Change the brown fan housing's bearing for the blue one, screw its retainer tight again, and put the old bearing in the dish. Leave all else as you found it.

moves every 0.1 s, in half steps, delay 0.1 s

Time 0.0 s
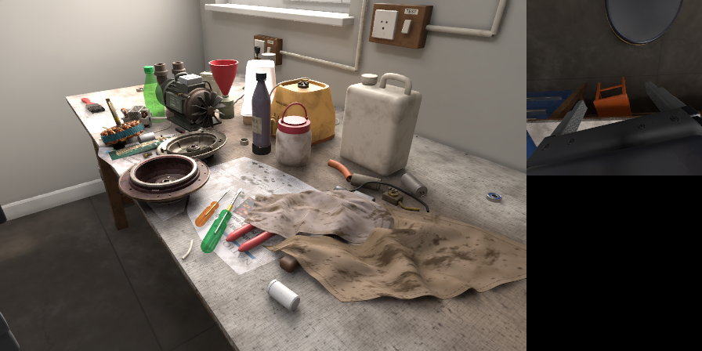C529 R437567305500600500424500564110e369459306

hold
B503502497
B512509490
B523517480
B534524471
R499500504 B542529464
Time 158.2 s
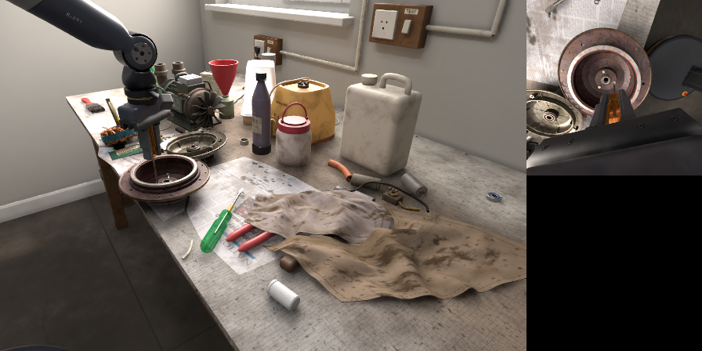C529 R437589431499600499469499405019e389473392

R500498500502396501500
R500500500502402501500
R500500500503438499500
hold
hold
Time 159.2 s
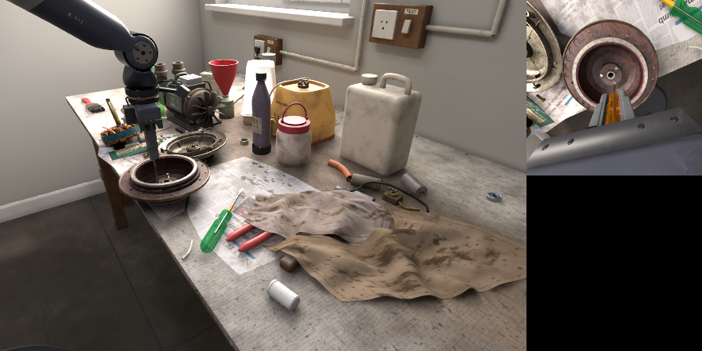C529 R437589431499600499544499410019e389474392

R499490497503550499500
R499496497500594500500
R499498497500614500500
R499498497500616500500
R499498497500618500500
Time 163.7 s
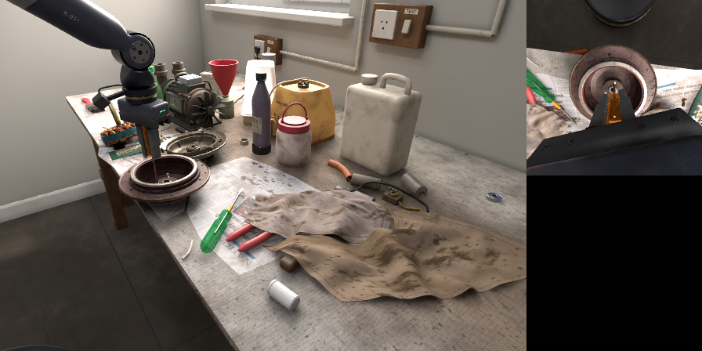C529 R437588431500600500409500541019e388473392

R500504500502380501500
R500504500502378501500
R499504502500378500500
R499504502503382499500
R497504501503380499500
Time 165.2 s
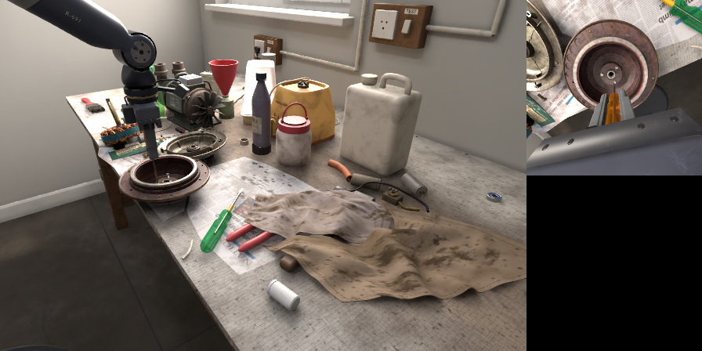C529 R437588431500600500543500410019e388473392

R498498499
R498492499500506500500
R501492498500548500500
R501494498500594500500
R499498497500614500500
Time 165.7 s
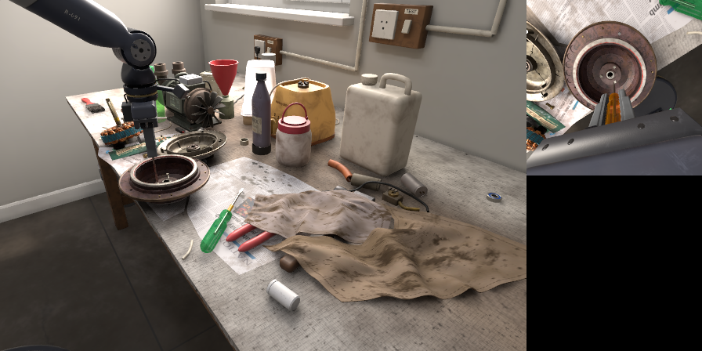C529 R437587431500600500519500402019e388473392

R497498496500618500500
R499498497500618500500
R499498497500616500500
R499500497500618500500
R499500497500618500500
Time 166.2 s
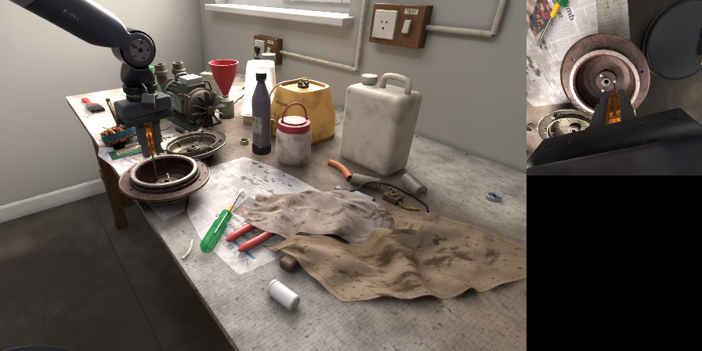C529 R437587431500600500421500439019e388472391

R499498497499618502500
R499498497499618502500
R498498499500618500500
R498498499500618500500
R498498499500618500500
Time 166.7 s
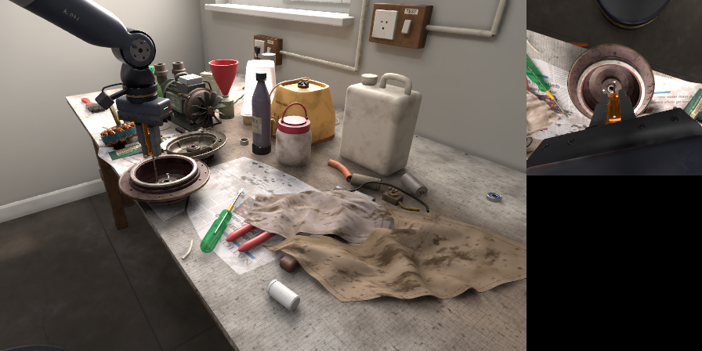C529 R437587431500600500411500545019e388472391

R498498499500618500500
R498498499500618500500
R498498499500618500500
R498500499500618500500
R498500499500618500500
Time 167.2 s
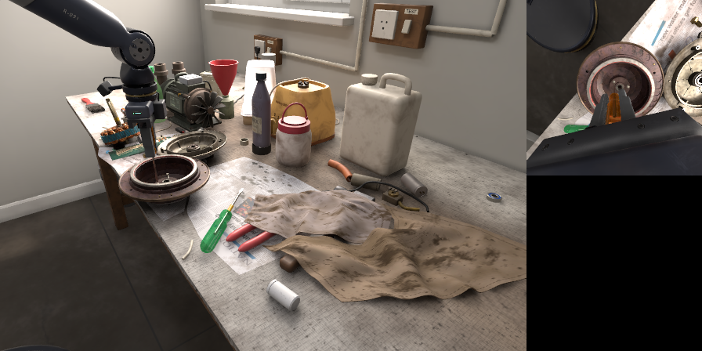C529 R437587431500600500502500600019e388472392

R498498499500618500500
R501498498500616500500
R501498498500618500500
R501498498500620500500
R498498499500620500500
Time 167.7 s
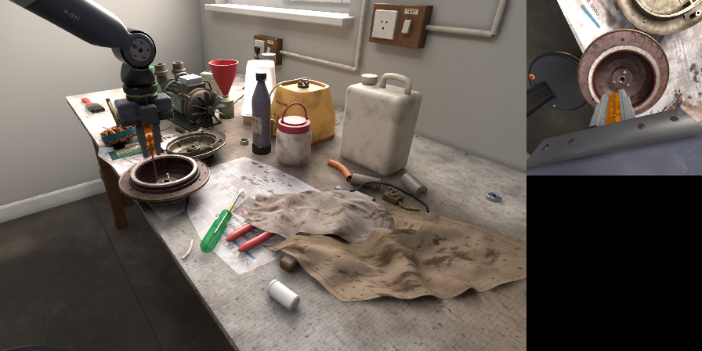C529 R437587431499600500591501542019e388473392

R498498499500618500500
R501498498501616498500
R501500498501608498500
R499506497500568500500
R498508499500516500500
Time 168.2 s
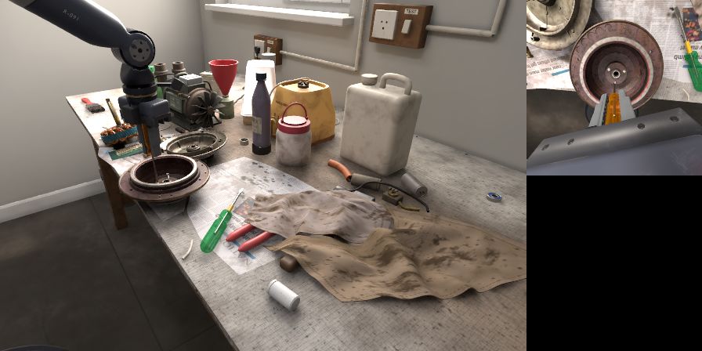C529 R437588431500600501582500442019e388472392

R500506500500454500500
R498504499500406500500
R499504497500384500500
R499504497501382498500
R499504497503380499500
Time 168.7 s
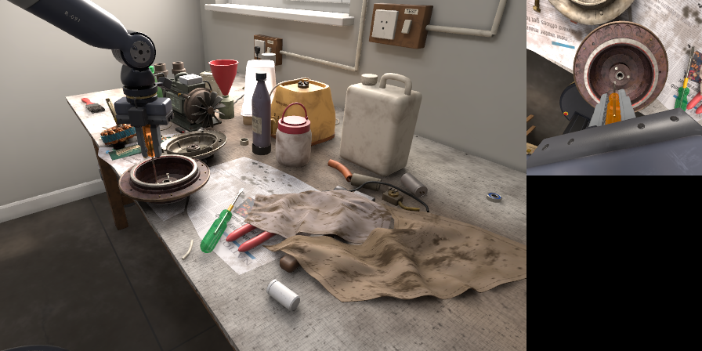C529 R437588431500600500599500514019e388473392

R501504498500380500500
R500504500500380500500
R501502498501378498500
R501502498503380499500
R501504498502380501500
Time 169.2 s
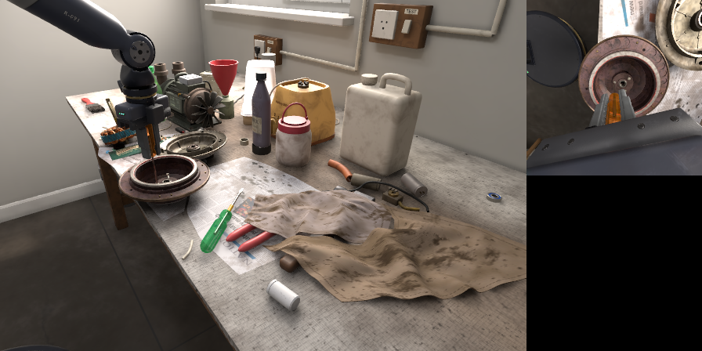C529 R437588431500600500530500595019e388473392

R501502498500378500500
R498502499501380498500
R498504499501380498500
R500504500500380500500
R501504498502380501500
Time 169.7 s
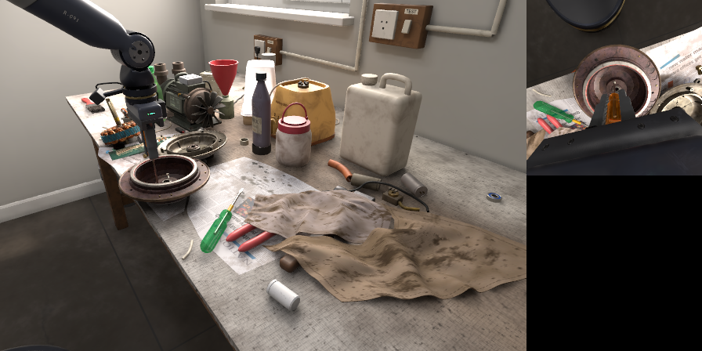C529 R437588431500600500435500576019e388473392

R501504498502380501500
R500504500501380498500
R500504500501380498500
R500504500500380500500
R500504500500380500500
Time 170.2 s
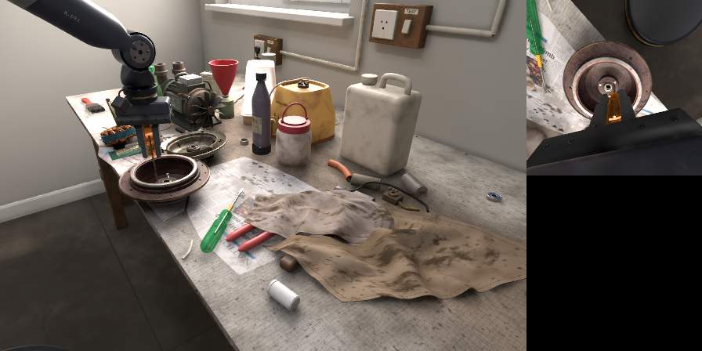C529 R437588431500600500407500464019e388473392

R500504500500380500500
R500504500503380499500
R498504499503378499500
R497504501501380498500
R499504502500380500500
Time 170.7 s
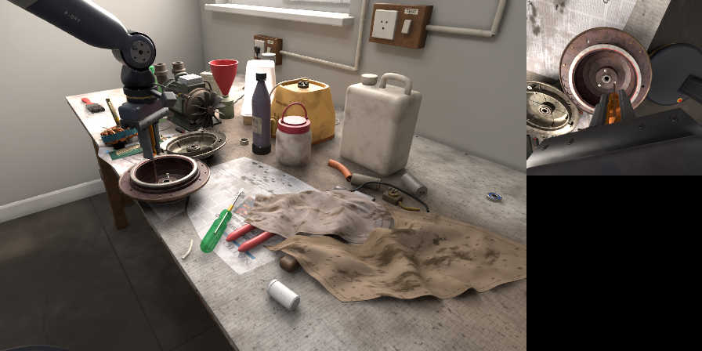C529 R437588431500600500492500400019e388473392

R499504502500388500500
R498504499502428501500
hold
hold
hold
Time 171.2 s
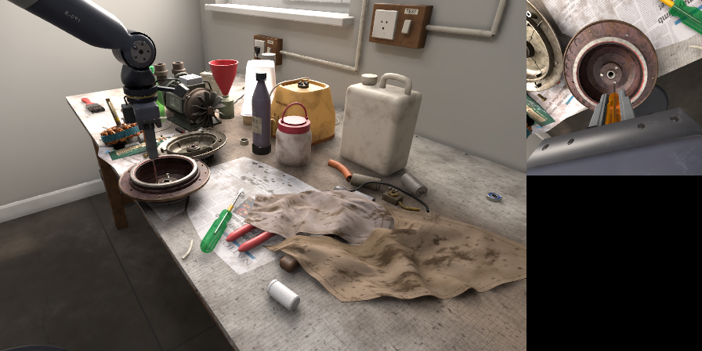C529 R437588431500600500543500410019e388473392

R498498499
R498492499500506500500
R500492500500548500500
R501496498500594500500
R500498496500614500500
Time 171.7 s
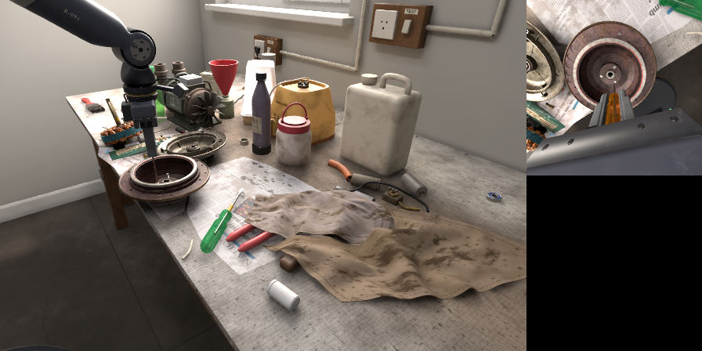C529 R437587431500600500508500400019e388473392

R497498496500616500500
R499498497500616500500
R499500497500618500500
R499500497500618500500
R499498497500618500500
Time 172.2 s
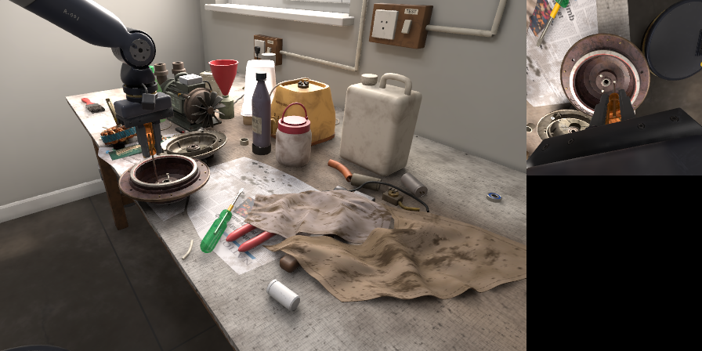C529 R437587431500600500414500449019e388472391

R499498497500618500500
R498498499500618500500
R498498499500618500500
R498498499500618500500
R499498497502618501500
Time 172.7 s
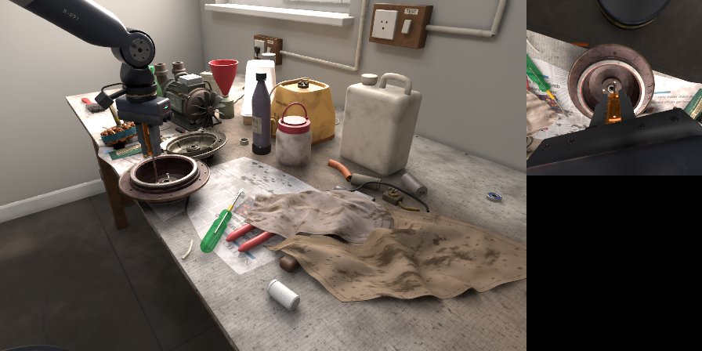C529 R437587431500600500417500555019e388472391

R498498499502618501500
R498498499500618500500
R498500499500618500500
R498500499500618500500
R498498499500618500500
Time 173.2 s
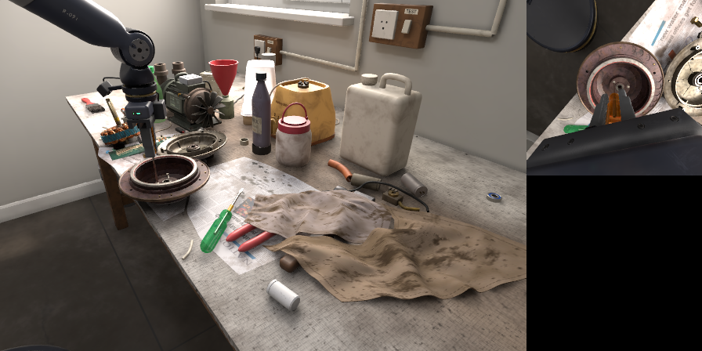C529 R437587431500600500502500600019e388472391

R498498499500618500500
R501498498500618500500
R501498498500618500500
R501498498500618500500
R500498500500618500500
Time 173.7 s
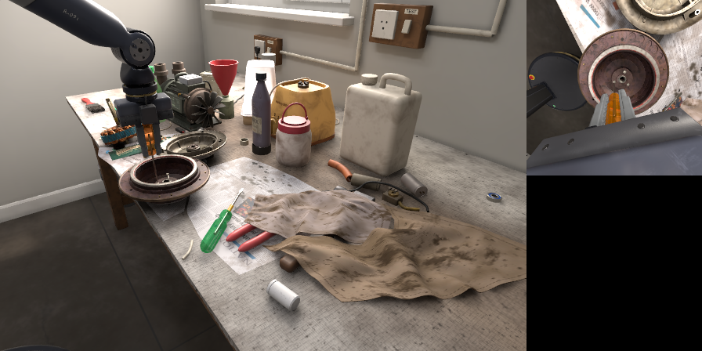C529 R437587431500600500595500532019e388472392

R500500500500620500500
R498500499500618500500
R499498497500610500500
R499502497501568498500
R500508500501516498500
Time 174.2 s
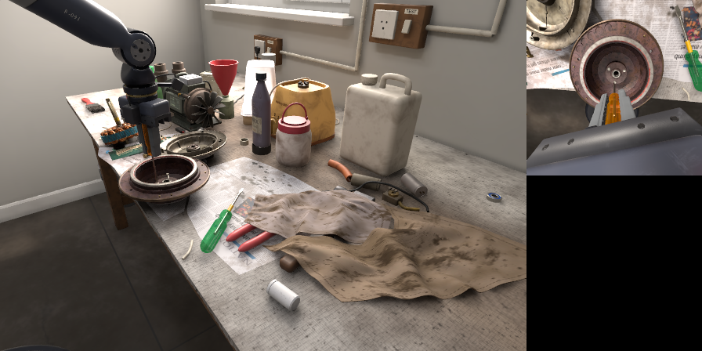C529 R437587431500600500581500442019e388473392

R498508499500454500500
R498504499500404500500
R498504499502384501500
R498504499502380501500
R500504500500380500500
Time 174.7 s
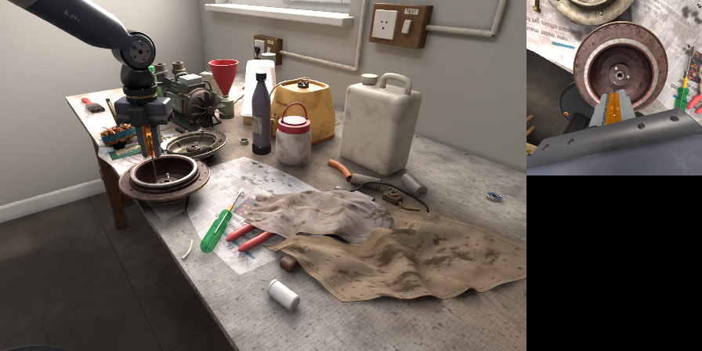C529 R437588431500600500599500515019e388473392

R500504500501380498500
R501504498503378499500
R499504497502380501500
R499504497500380500500
R499504497501378498500
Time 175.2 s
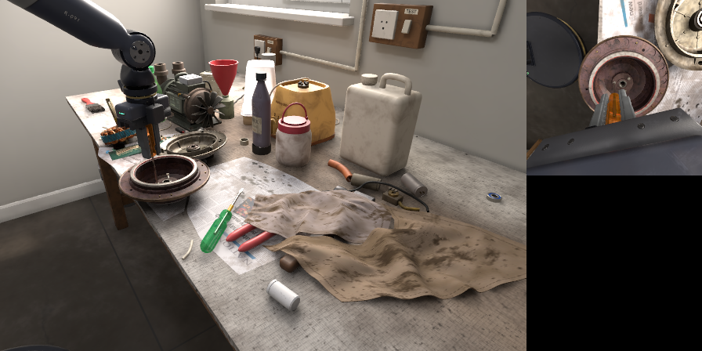C529 R437588431500600500530500595019e388473392

R501504498501380498500
R501504498500380500500
R501504498500380500500
R501504498502378501500
R501504498503380499500
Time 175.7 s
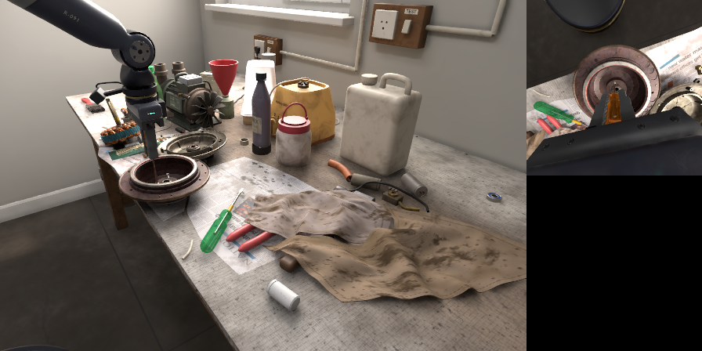C529 R437588431499600500427500569019e388473392

R500504500501380498500
R500504500501380498500
R502504501500380500500
R500504500502378501500
R500504500503378499500
